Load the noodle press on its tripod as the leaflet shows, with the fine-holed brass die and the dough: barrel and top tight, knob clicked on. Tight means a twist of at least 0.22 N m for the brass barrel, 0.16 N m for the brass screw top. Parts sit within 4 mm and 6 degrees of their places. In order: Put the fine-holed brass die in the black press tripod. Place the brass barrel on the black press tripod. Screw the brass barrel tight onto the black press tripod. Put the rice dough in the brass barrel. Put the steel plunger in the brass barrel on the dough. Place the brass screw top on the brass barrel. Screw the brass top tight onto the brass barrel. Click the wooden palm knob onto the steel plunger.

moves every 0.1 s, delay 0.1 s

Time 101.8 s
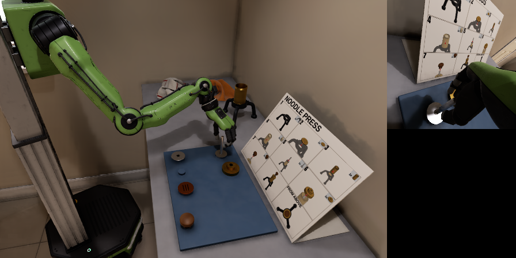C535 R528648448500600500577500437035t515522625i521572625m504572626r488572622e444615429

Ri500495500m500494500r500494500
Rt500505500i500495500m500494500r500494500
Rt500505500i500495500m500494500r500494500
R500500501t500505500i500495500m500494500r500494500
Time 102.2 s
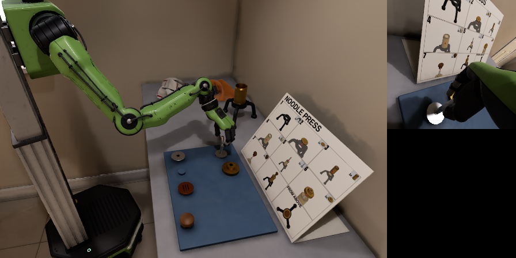C535 R528648448500600500577500437020t515530625i521565625m504564626r488564622e444615429

Rt500505500i500495500m500494500r500494500
Rt500500499i500495500m500494500r500494500
R500500500i500495500m500494500r500494500
Rt500499500i500495500m500494500r500494500
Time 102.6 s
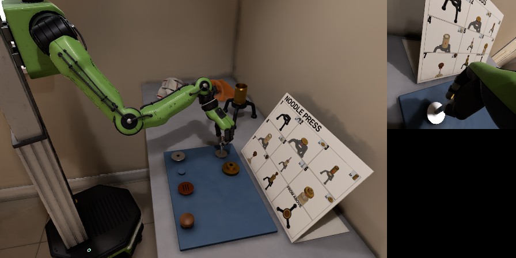C535 R528648448500600500577500437010t515533624i521559625m504556626r488556622e444615429

Ri500495500m500495499
Rt500499500i500494500m500499499
Rt500503499i500499499m500498499r500496500
Rt501508498i500498498m500498499
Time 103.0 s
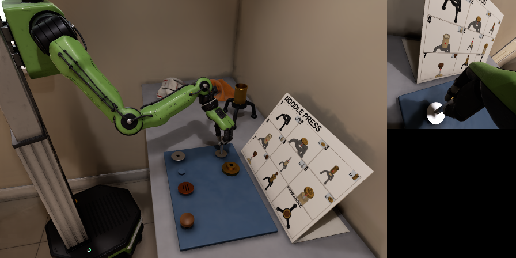C535 R528648448500600500577500437007t515531625i521553626m504553626r488551622e444615429

Rt501512497i499497498m500496499
Ri499496498
R500499500i499494498m500496498
R500496500
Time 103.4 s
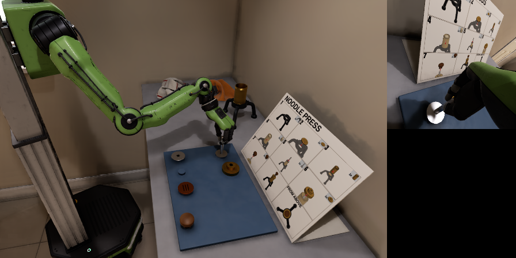C535 R528648448500600500577500437004t515534624i521554625m504552626r488548622e444615429

R500492500500501500500t500510497
R500486501500502500500m501496498
R500482501500503500500
R500479500500504500500t500511496i500493497
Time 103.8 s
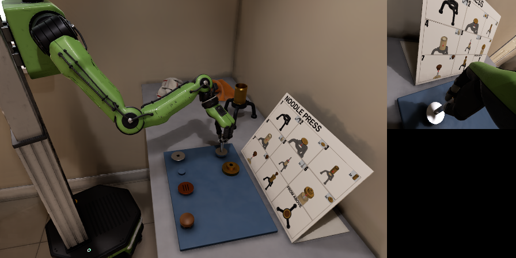C535 R528645448499600500576500435004t515534624i520554625m504552626r488548622e445615429

R500480500500503500500t500513496m500495498
R499487500i500492497
hold
Rm501494497
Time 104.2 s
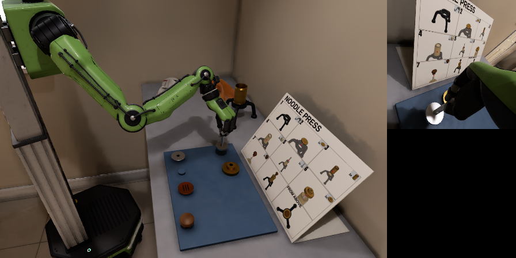C535 R528638448500600500574500433002t515536624i521553625m503553626r488548622e447613429

R500499500
R501498501
R503489504
R506480510501498501500
